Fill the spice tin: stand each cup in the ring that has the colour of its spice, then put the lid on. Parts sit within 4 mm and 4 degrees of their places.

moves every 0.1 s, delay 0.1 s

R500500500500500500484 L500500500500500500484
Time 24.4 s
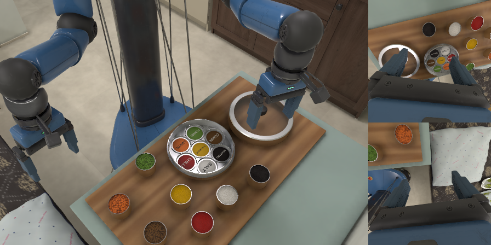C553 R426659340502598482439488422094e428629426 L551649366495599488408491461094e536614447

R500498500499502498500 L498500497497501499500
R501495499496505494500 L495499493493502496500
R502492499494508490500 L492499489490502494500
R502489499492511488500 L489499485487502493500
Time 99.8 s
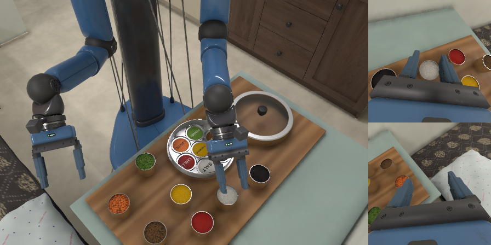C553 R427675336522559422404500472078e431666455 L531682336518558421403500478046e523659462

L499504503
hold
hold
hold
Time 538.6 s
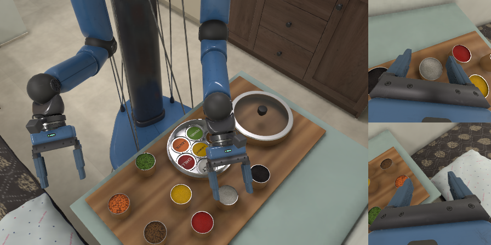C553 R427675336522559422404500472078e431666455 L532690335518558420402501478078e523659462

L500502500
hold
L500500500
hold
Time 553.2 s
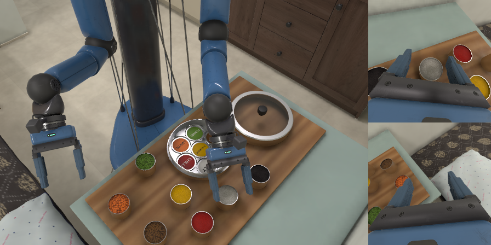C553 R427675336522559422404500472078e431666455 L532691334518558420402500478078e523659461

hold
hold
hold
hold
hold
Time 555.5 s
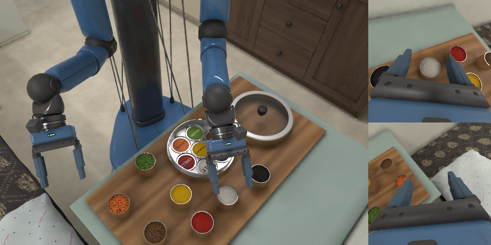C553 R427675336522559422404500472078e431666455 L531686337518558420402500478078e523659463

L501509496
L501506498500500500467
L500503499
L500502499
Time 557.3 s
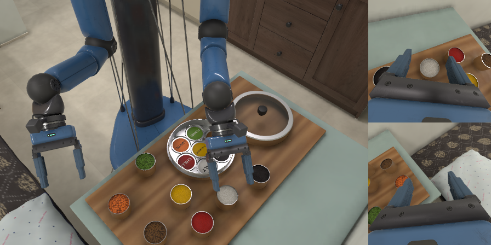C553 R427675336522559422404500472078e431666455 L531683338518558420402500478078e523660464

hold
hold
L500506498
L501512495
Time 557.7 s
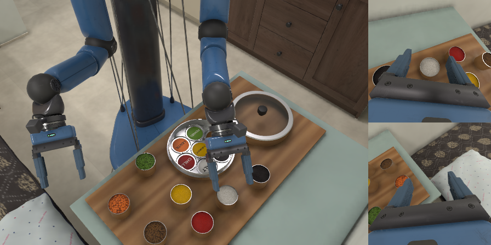C553 R427675336522559422404500472078e431666455 L531683338518558420402500478078e523660464

L502514493
L501513494
L500509496
L500505497500500500467
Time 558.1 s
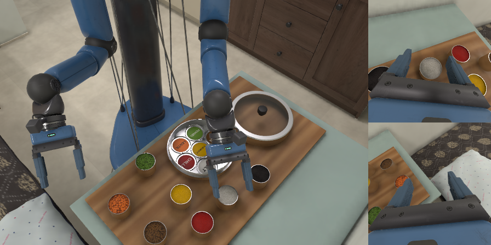C553 R427675336522559422404500472078e431666455 L532689335518558420402500478078e523659462

L501503499
L501502500
L500501500
hold
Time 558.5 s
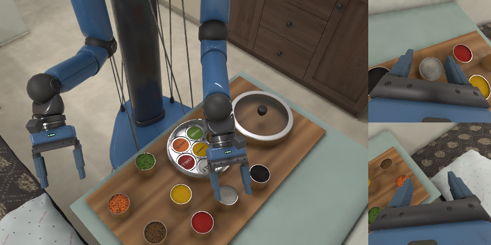C553 R427675336522559422404500472078e431666455 L532691335518558420402501478064e523659461

hold
hold
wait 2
L500492500
L500484501500500500533
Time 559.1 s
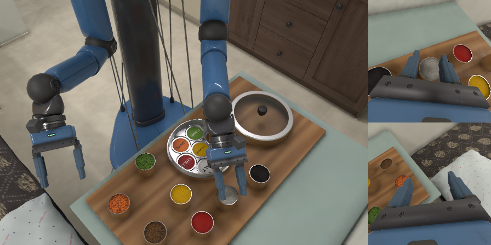C553 R427675336522559422404500472078e431666455 L532691335518558420402500478045e523659461

L499479504
L498478507
L498489508
L499501507
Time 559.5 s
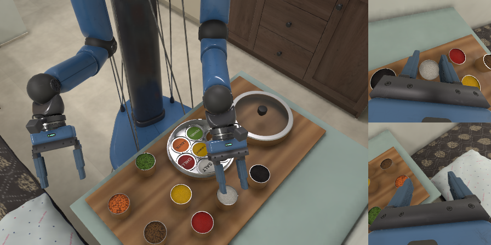C553 R427675336522559422404500472078e431666455 L531683336518558420402500478045e523659462

L500504503
hold
hold
L500500501
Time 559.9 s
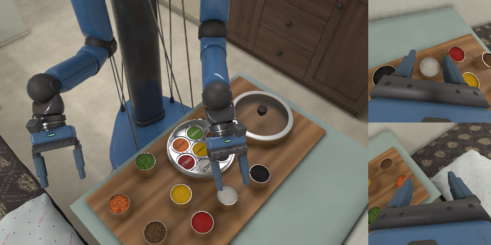C553 R427675336522559422404500472078e431666455 L531683338518558420402500478067e523660464

L500500501
hold
hold
L501506497
L501512494
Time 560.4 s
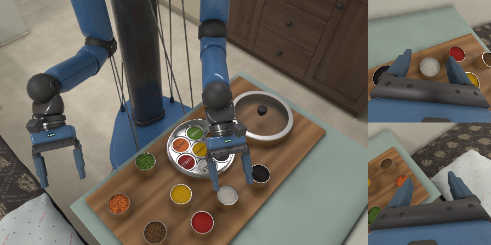C553 R427675336522559422404500472078e431666455 L531683338518558420402500478078e523660464

L501514493
L501512494
L501509496
L501506498500500501467
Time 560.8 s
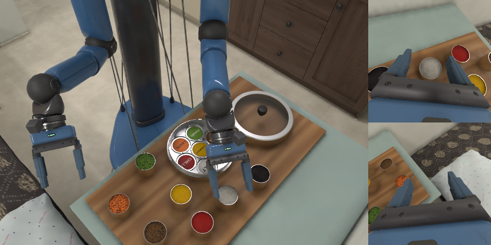C553 R427675336522559422404500472078e431666455 L532689335518558420402501478078e523659462

L500503499
L500502499
hold
L500500500
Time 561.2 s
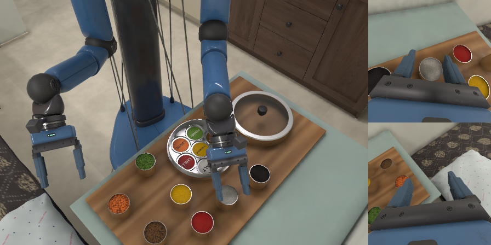C553 R427675336522559422404500472078e431666455 L532691334518558421402500478054e523659461

hold
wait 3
L500492501
L500484501500500500533
L499478504
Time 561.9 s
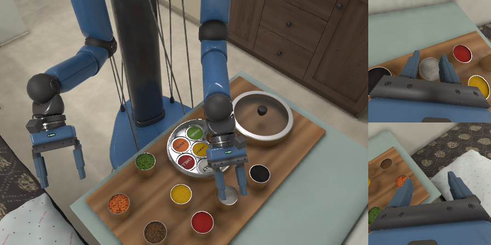C553 R427675336522559422404500472078e431666455 L532689334518558420402500478045e523659461

L498478507
L498489508
L499501507
L500504504
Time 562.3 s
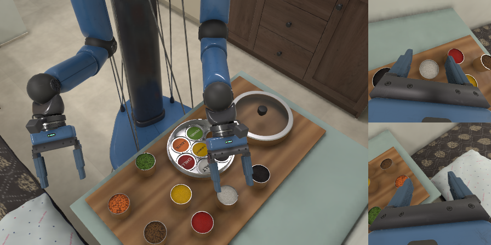C553 R427675336522559422404500472078e431666455 L531682337518558421402500478078e523659463

L500502501
hold
hold
L500506497
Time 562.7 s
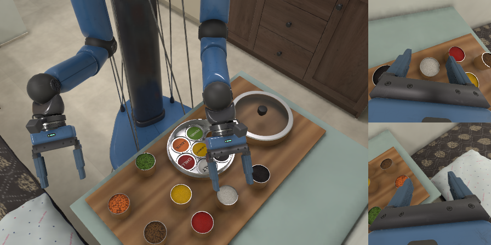C553 R427675336522559422404500472078e431666455 L531683338518558420402500478078e523660464

L501512494
L501514494
L501513494
L501509496
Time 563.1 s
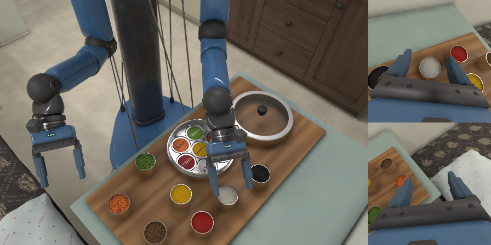C553 R427675336522559422404500472078e431666455 L531687336518558421403500478078e523659462

L501506498500500500467
L500503499
L500502499
hold
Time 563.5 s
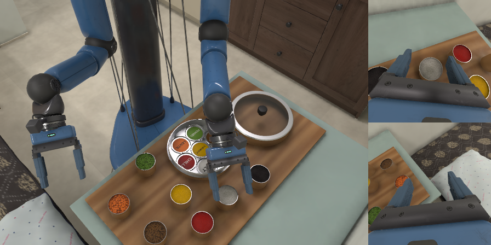C553 R427675336522559422404500472078e431666455 L532690335518558421403500478071e523659461

hold
hold
hold
hold
L500492500
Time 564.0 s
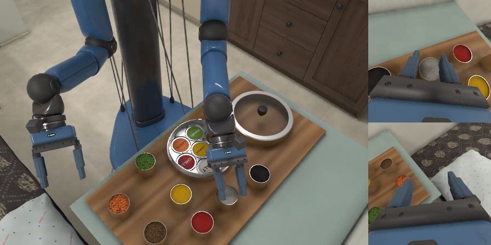C553 R427675336522559422404500472078e431666455 L532691334518558421403500478045e523659461

L500484501500500500533
L499478504
L499478508
L499489508
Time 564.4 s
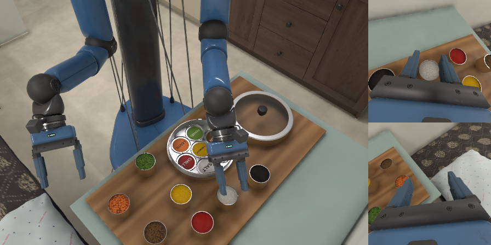C553 R427675336522559422404500472078e431666455 L532683335518558420402500478045e523659461

L499502507
hold
hold
L500500500
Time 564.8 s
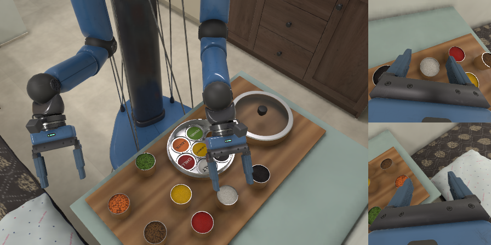C553 R427675336522559422404500472078e431666455 L531683338518558421402500478078e523660464

hold
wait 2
L500507497
L501513494
L501514494
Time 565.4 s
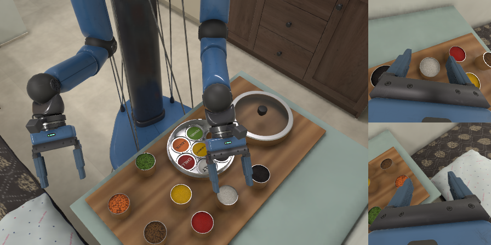C553 R427675336522559422404500472078e431666455 L531685337518558421403500478078e523660463

L501512495
L501509496
L501505497500500500467
L500503499
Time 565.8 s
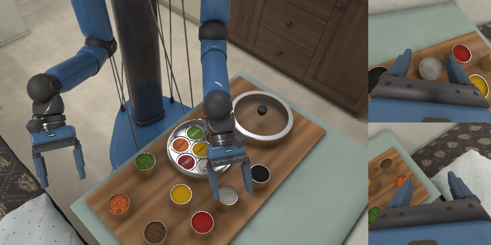C553 R427675336522559422404500472078e431666455 L532690335518558421403500478078e523659461

L500502500
L500501500
hold
hold
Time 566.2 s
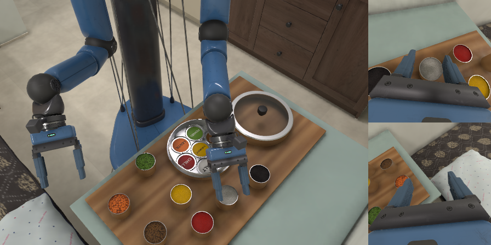C553 R427675336522559422404500472078e431666455 L532691334518558421403500478054e523659461

hold
hold
hold
L500492500
L499484501500500500533
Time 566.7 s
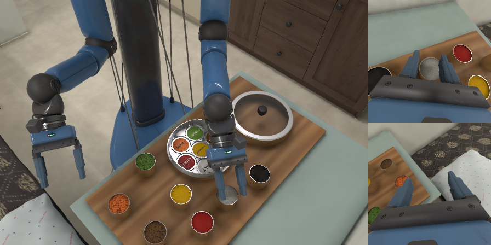C553 R427675336522559422404500472078e431666455 L532690335518558421403500478045e523659461

L499479504
L499478508
L499489508
L499501506
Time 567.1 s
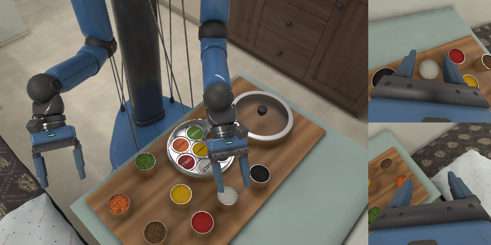C553 R427675336522559422404500472078e431666455 L531682337518558421402500478066e523659462

L499504503
hold
hold
hold
L501506498
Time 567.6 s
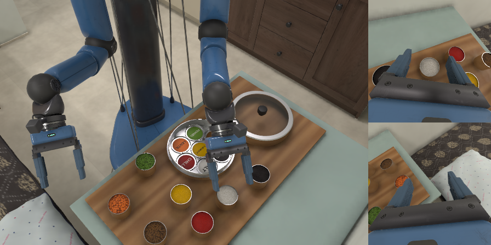C553 R427675336522559422404500472078e431666455 L531683338518558421402500478078e523660464

L502513495
L502514494
L501512494
L500509496
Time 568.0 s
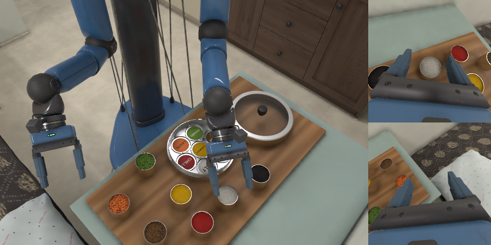C553 R427675336522559422404500472078e431666455 L532687336518558421403500478078e523659462

L500506498499500500467
L500503499
L500502499
hold
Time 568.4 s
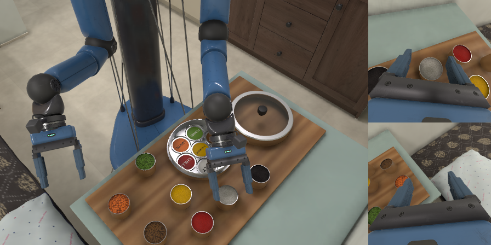C553 R427675336522559422404500472078e431666455 L532691335518557420403500478071e523659462

L500500500
hold
hold
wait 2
L500492500
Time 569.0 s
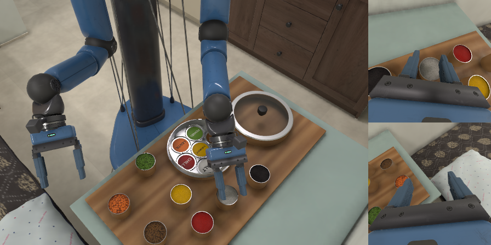C553 R427675336522559422404500472078e431666455 L532691335518557420403500478045e523659461

L500484501500500500533
L499479504
L498478508
L498489508
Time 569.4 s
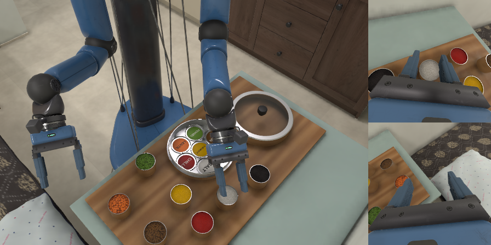C553 R427675336522559422404500472078e431666455 L532685335518557420403500478047e523659462

L499501506
L500504503
hold
hold
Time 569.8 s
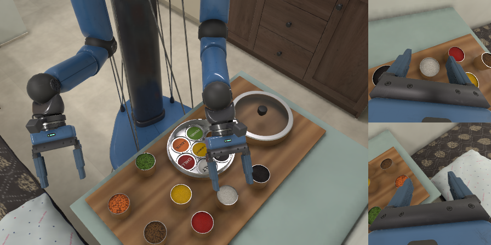C553 R427675336522559422404500472078e431666455 L531683338518557420402500478078e523660464

L501507498
L501513495
L501514493
L501512494
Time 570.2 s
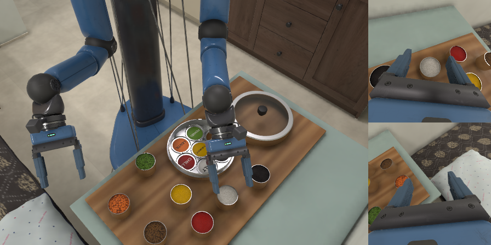C553 R427675336522559422404500472078e431666455 L531686337518557420403500478078e523660463

L501509496
L501506497500500500467
hold
L500501500
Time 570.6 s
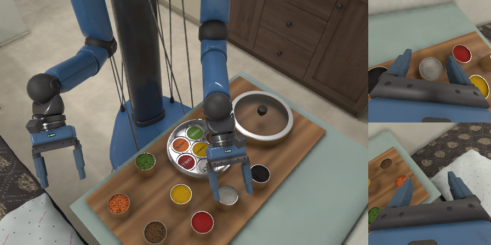C553 R427675336522559422404500472078e431666455 L532690335518557420403500478078e523659461

L500501500
hold
hold
hold
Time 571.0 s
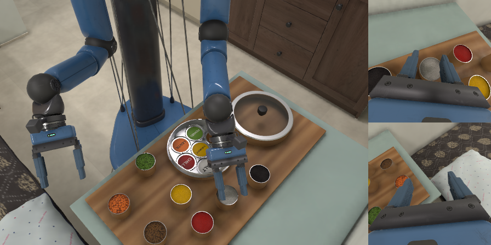C553 R427675336522559422404500472078e431666455 L532691334518557420403500478045e523659461

hold
hold
L499492500
L499484501500500500533
L499478504
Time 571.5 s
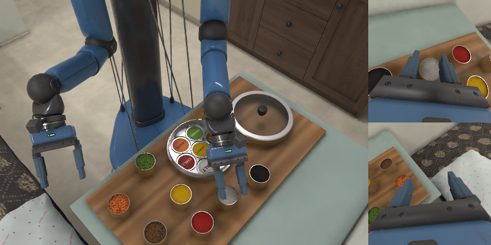C553 R427675336522559422404500472078e431666455 L532688334518557420403500478045e523659461

L499478508
L499489508
L499501506
L499504503
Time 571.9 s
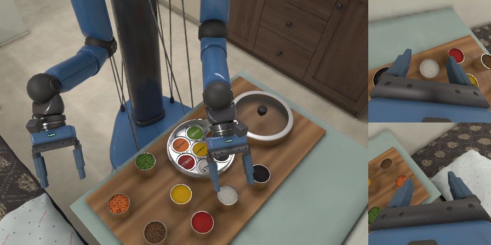C553 R427675336522559422404500472078e431666455 L531682337518557420402500478078e523659463

hold
hold
hold
L501506498
L502513495
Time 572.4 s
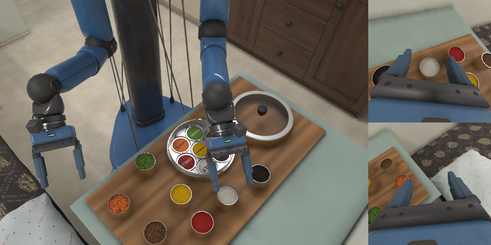C553 R427675336522559422404500472078e431666455 L531683338518557420403500478078e523660464

L502514494
L501512495
L500509496
L500506497500500500467
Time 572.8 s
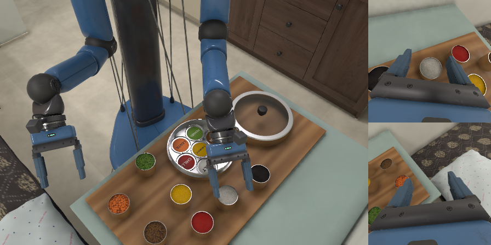C553 R427675336522559422404500472078e431666455 L532689336518558420403500478078e523659462

L500503498
L500502499
hold
hold
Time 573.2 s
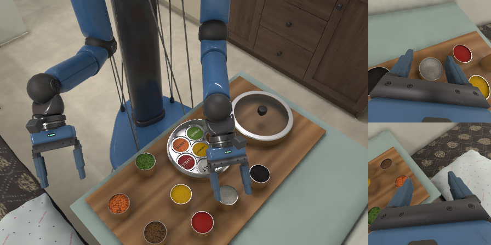C553 R427675336522559422404500472078e431666455 L532691334518558420403500478064e523659461

hold
hold
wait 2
L500492501
L500484502500500500533
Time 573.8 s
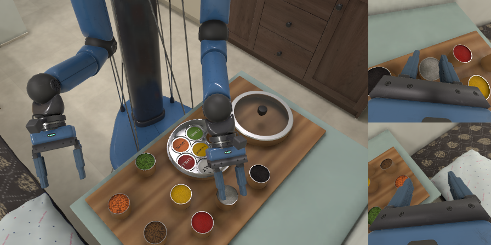C553 R427675336522559422404500472078e431666455 L532691334518558420403500478045e523659461

L499479504
L499478507
L499489508
L499501506
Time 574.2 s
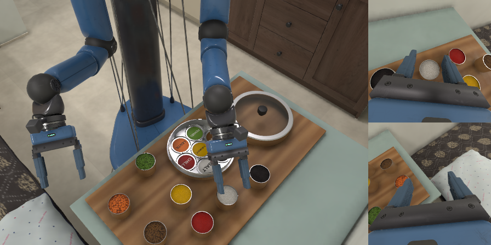C553 R427675336522559422404500472078e431666455 L532683336518558420403500478064e523659462

L499504503
hold
hold
hold
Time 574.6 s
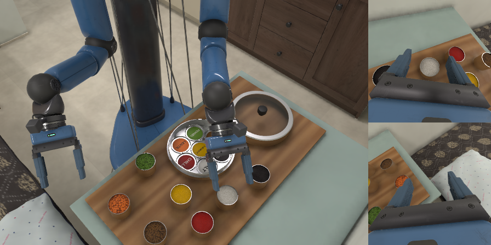C553 R427675336522559422404500472078e431666455 L531683338518558420403500478078e523660464

L501506498
L501513495
L501514493
L501512494
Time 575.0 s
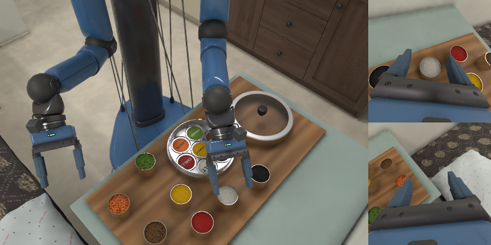C553 R427675336522559422404500472078e431666455 L531687337518558420403500478078e523660463

L501509496
L501506497500500500467
L500503498
L500502500
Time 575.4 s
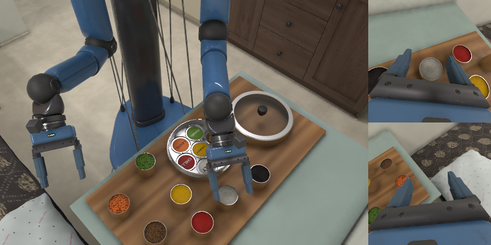C553 R427675336522559422404500472078e431666455 L532690334518558420403500478078e523659461

L500501500
hold
hold
hold
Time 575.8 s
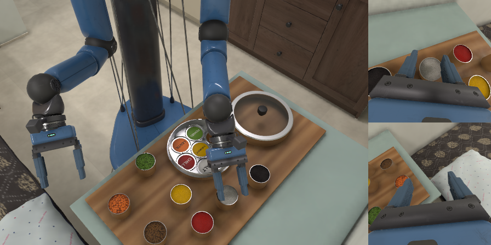C553 R427675336522559422404500472078e431666455 L532691334518558420403500478046e523659461

hold
hold
L500492500
L500484501500500500533
L499478505
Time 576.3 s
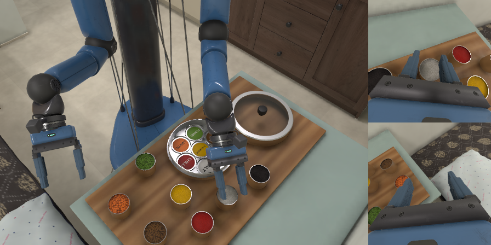C553 R427675336522559422404500472078e431666455 L532688334518558420403500478045e523659461

L498478508
L498489508
L499501506
L500504503
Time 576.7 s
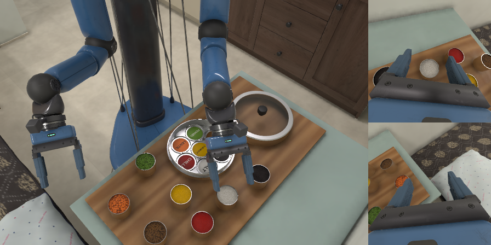C553 R427675336522559422404500472078e431666455 L531682338518558420403500478078e523659463

L500502501
hold
hold
L500506497
